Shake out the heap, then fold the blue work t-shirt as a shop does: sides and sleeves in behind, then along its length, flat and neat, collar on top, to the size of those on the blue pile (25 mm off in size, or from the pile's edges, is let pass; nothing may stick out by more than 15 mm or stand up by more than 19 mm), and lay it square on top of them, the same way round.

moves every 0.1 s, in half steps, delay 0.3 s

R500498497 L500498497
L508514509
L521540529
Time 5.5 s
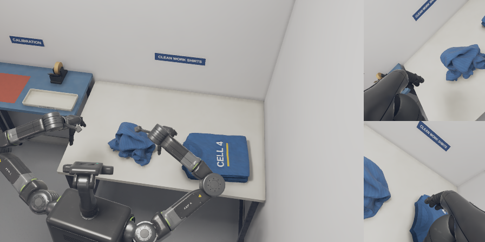C549 R494836508500600500530500595096t515488623i521606624m504606625r487607622l472604602e547815440 L393829513500600500470500405096t515512623i521394624m504394625r487393622l472396602e315815478

L532564546
L537572552
L536572554
L537572552
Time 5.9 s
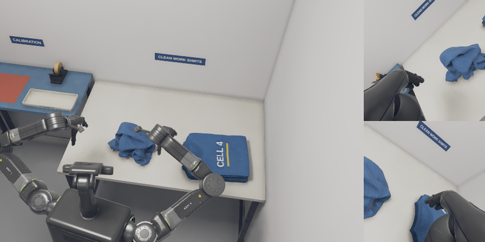C549 R494836508500600500530500595096t515488623i521606624m504606625r487607622l472604602e546815440 L395833516500600500470500405096t515512623i521394624m504394625r487393622l472396602e316816479

L534572552
L536570551e524518527
L534570552e526514525
L536570554e531520529
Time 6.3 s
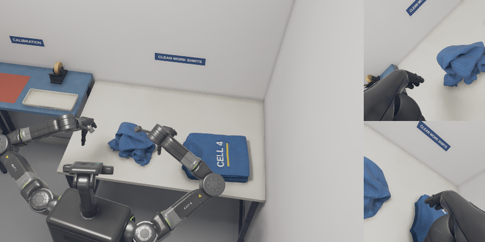C549 R494837508500600500530500595096t515488623i521606624m504606625r487607622l472604602e546815440 L402848527500600499470499405096t515512623i521394624m504394625r487393622l472396602e320820485

L534570552e531526529
L536572551e534526529
L536572551
L534570552
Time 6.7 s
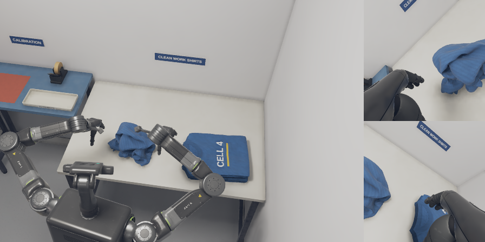C549 R494836508500600500530500595096t515488623i521606624m504606625r487607622l472604602e546815440 L408860536500600499470499405096t515512623i521394624m504394625r487393622l472396602e325823490

L534570552
L534570552
L527554540
L514528520
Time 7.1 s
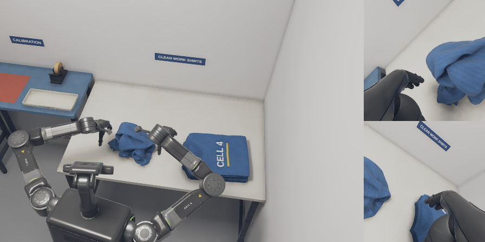C549 R494837508500600500530500595096t515488623i521606624m504606625r487607622l472604602e547815440 L416876547500600499470499405096t515512623i521394624m504394625r487393622l472396602e333829496

hold
hold
hold
hold
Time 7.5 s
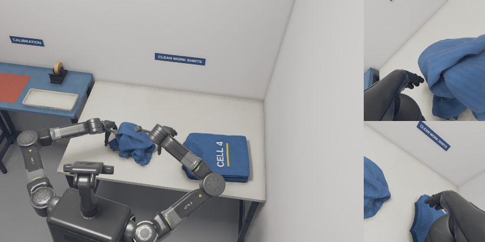C549 R494837509500600500530500595096t515488623i521606624m504606625r487607622l472604602e547815440 L420885554500600499470499405096t515512623i521394624m504394625r487393622l472396602e339834500

hold
L499494498
L500494497
L500494497
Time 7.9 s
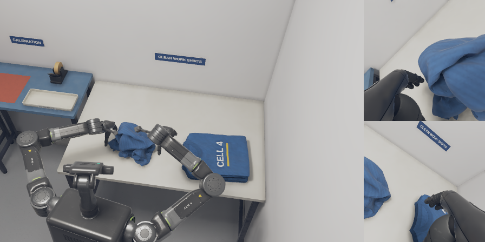C549 R494836508500600500530500595096t515488623i521606624m504606625r487607622l472604602e547815440 L420885554500600500470500405096t515512623i521394624m504394625r487393622l472396602e339834499

hold
hold
L500516497m500501500r500501500
L500534497t500499500m500501500l500501500
L502548496t500495502i500503501r500501500
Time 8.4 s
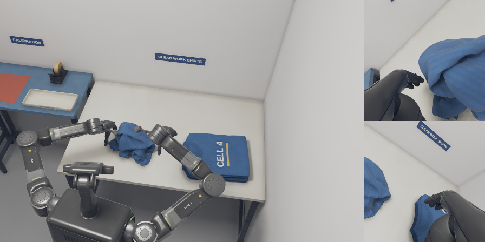C549 R494836508500600500530500595096t515488623i521606624m504606625r487607622l472604602e547815440 L420884554500600500470500405096t515512623i521394624m504394625r487393622l472396602e339834499

L503548497t500499500i500502500m500501500r500501500l500501500e504516502
L503546497i500501500l500502501
L502544496503500500500t500499500i500501500m500502500r500502500l500502502
L502534496t500499500i500500501
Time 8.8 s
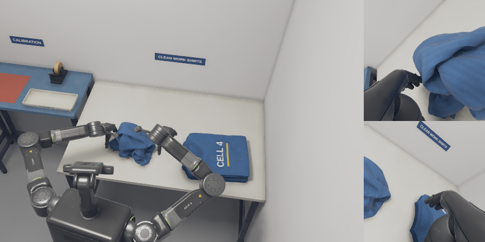C549 R494837508500600500530500595096t515488623i521606624m504606625r487607622l472604602e547815440 L420891554500600500470500405096t515510624i521396625m504395625r488394622l472397602e339836499

L500522497t500498501i500502501m500503500r500502500
L500512497m500502500
L499510498r500501500
hold
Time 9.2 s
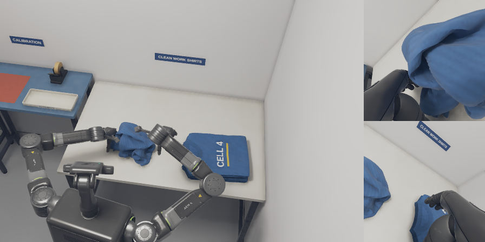C549 R494836508500600500530500595096t515488623i521606624m504606625r487607622l472604602e547815440 L421899554500600501470501405096t515509624i521396625m504396625r488396622l472399604e340839500

hold
hold
L500498497t500495500i500501499m500505500r500505500l500503502
Li500501499
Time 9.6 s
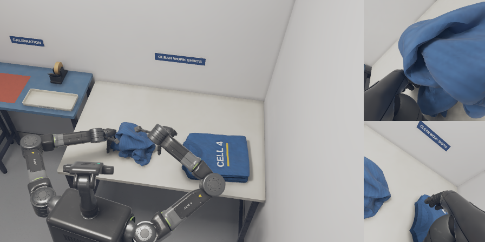C549 R494836508500600500530500595096t515488623i521606624m504606625r487607622l472604602e547815440 L420901554500600501470501405094t515508624i521400626m504398625r488397622l472399604e340841500

Lt500496500i500500499m500505500r500505500l500504502
Lt500496500i500497498m500505500r500505500l500505502
Lt500495500m500505500r500505500l500505502
Li500494498m500505500r500505500l500503501
Lt500496500i500491498m500505500r500505500l500504501
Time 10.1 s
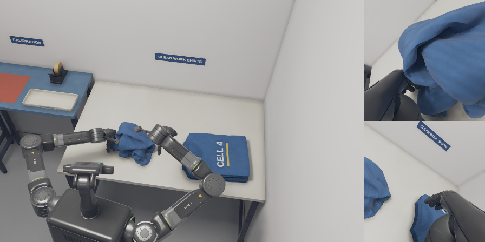C549 R494836508500600500530500595096t515488623i521606624m504606625r487607622l472604602e547815440 L420901554500600501470501405084t515503624i521405627m504403625r488403622l472404606e340841500

Lt500496500m500505500r500505500l500508501
Lt500496500m500505500r500505500l500508501
Lt500496500m500505500r500505500l500506500
Lt500496500m500505500r500505500l500505500
